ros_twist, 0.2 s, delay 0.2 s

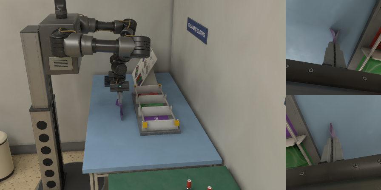R 352 -107 933, 0 0 -100, -100 1 0, 2. L 348 106 922, 0 0 -100, 100 -2 0, 2. Base. Camera 275 -1632 1662, 13 90 -41, 99 -13 1

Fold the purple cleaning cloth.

right_twist: {linear: {x: -0.083, y: 0.004, z: -0.094}, angular: {x: 0.00, y: 0.00, z: 0.00}}
right_gripper: {position: 0.004}
left_twist: {linear: {x: -0.084, y: 0.001, z: -0.102}, angular: {x: 0.00, y: 0.00, z: 0.00}}
left_gripper: {position: 0.001}
cmd_vel: {linear: {x: 0.000, y: 0.000}, angular: {z: 0.00}}
